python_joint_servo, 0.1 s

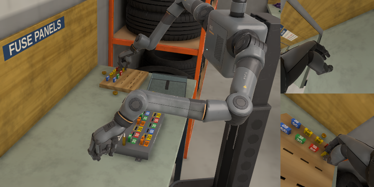R joints 46 100 -103 97 3 -16 121, 462 -570 50, 0 -1 -100, 88 -47 1, 3, tips 17 37 122, 24 56 124, 6 56 124, -13 40 61. L joints 28 56 -22 85 43 -63 29, 668 436 168, -1 1 -100, -98 -17 1, 30, tips 17 -24 124, 26 -70 125, 6 -70 124, -13 -40 67. Torso joints 754. Base. Camera 740 1327 872, -18 -87 -46, -98 18 5
right.servo_j([0.807, 1.747, -1.805, 1.689, 0.051, -0.287, 2.114])
right.gripper.move(0.003)
right.move_thumb(0.017, 0.037, 0.122)
right.move_index(0.024, 0.056, 0.124)
right.move_middle(0.006, 0.056, 0.124)
right.move_ring(-0.013, 0.040, 0.061)
left.servo_j([0.494, 0.970, -0.378, 1.476, 0.752, -1.105, 0.503])
left.gripper.move(0.030)
left.move_thumb(0.017, -0.024, 0.124)
left.move_index(0.026, -0.070, 0.125)
left.move_middle(0.006, -0.070, 0.124)
left.move_ring(-0.013, -0.040, 0.067)
torso.move(0.754)
base.move(0.000, 0.000, 0.000)

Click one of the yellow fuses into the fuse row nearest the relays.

right.servo_j([0.899, 1.827, -1.845, 1.789, 0.213, -0.315, 1.941])
right.gripper.move(0.000)
right.move_thumb(0.023, 0.074, 0.102)
right.move_index(0.022, 0.037, 0.115)
right.move_middle(0.006, 0.035, 0.112)
right.move_ring(-0.013, 0.040, 0.059)
left.servo_j([0.492, 0.971, -0.376, 1.477, 0.753, -1.104, 0.503])
left.gripper.move(0.031)
left.move_thumb(0.017, -0.023, 0.124)
left.move_index(0.025, -0.071, 0.125)
